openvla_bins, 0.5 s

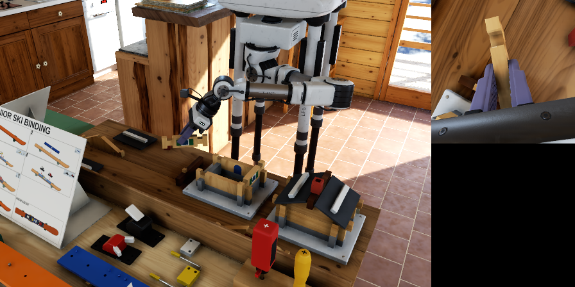R -113 -16 1269, -62 70 36, -10 -52 85, 15. Base. Camera 750, 0 -86 -52

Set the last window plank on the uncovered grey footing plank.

156 132 100 127 68 91 1 128 128 128
